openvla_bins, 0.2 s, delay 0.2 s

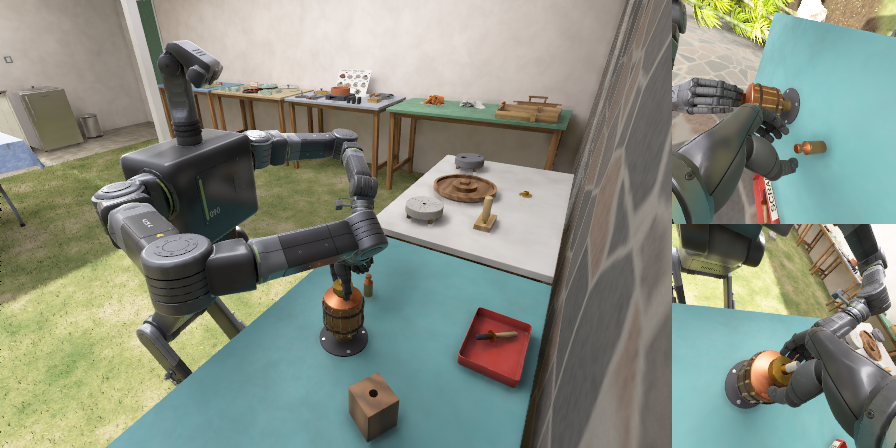R 13 142 808, 2 87 49, -26 -47 84, 54, tips 15 12 124, 21 81 125, 4 81 125, -12 81 122, -27 83 109. L 80 115 992, 39 90 18, 61 -40 69, 40, tips 15 -19 124, 21 -74 125, 4 -75 125, -13 -75 122, -28 -77 109. Base. Camera 688, -2 -87 -49

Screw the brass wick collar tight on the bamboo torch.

129 128 128 127 65 94 143 128 128 128 128 128 128 128 128 128 128 128 128 128 128 128 128 128 128 128 128 128 108 128 128 128 128 128 128 128 128 128 128 128 128 128 128 128 128 128 128
